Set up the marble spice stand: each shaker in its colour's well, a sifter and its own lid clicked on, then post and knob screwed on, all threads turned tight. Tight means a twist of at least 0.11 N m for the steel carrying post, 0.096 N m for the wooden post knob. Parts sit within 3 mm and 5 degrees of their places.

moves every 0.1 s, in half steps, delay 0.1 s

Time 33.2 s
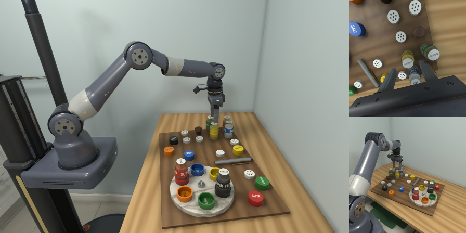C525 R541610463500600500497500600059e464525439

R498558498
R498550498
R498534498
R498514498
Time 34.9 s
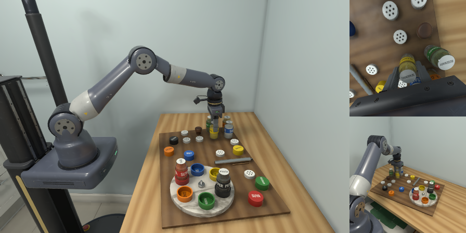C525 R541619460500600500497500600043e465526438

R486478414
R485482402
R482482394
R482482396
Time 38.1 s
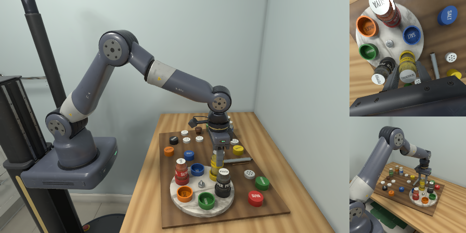C525 R530613390500600500497500600043e457513404

R498510500
R498510500
R498510500
R498510500
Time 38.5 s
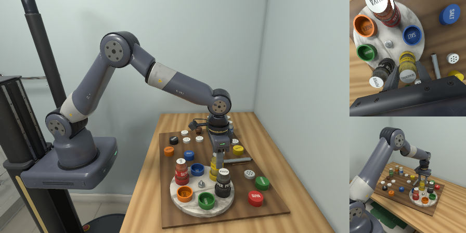C525 R530616390500600500497500600043e458514404

R498508500
R498508500
R498510500
R498508500
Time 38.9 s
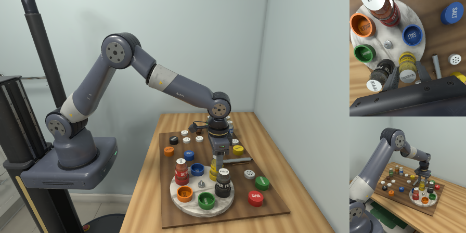C525 R530618390500600500497500600043e459515404

R498506500
R498498500
hold
hold
hold
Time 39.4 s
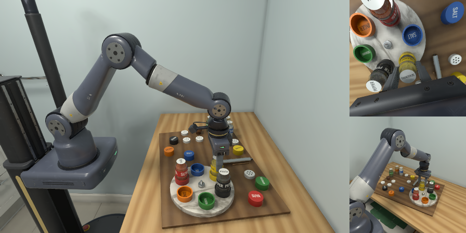C525 R530618390500600500497500600043e459515404

hold
hold
R498498500500500500516
hold
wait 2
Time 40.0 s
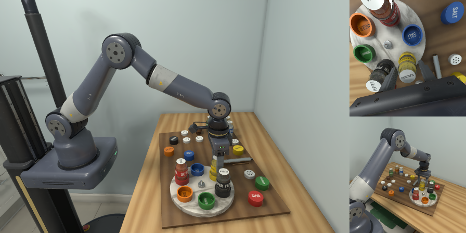C525 R530618390500600500497500600059e459515404

R498488500
R498472500
R498448500
R498426502
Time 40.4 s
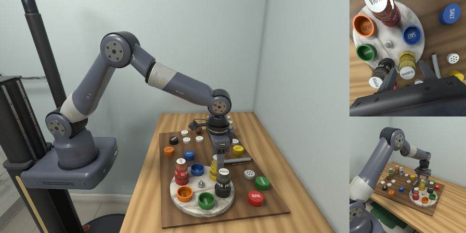C525 R530612390500600500497500600059e457513404

R499424514
R499440534
R503464557
R507484579
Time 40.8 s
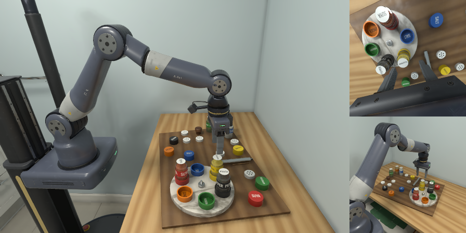C525 R531600397500600500497500600059e453508408

R507498593
R509504601
R508506603
R509506601
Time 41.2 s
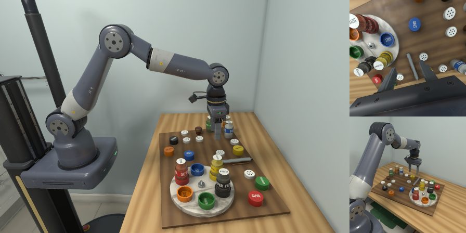C525 R533600418500600500497500600059e454509418

R509506601
R508506603
R506506605
R506506603
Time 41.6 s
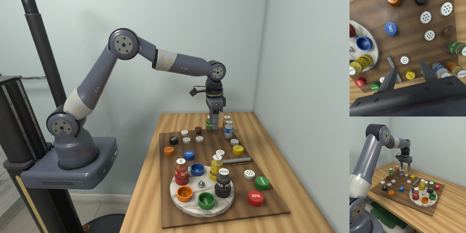C525 R536602441500600499497501600059e457513428

R509504599
R508506603
R509506601
R509504601
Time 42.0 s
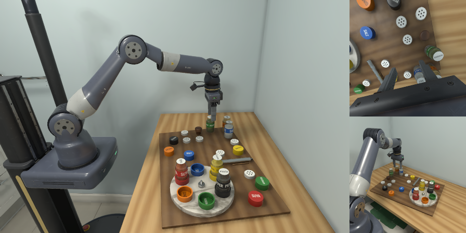C525 R538603464500600499497501600059e460520439

R507504593
R505506577
R503512553
R500520524
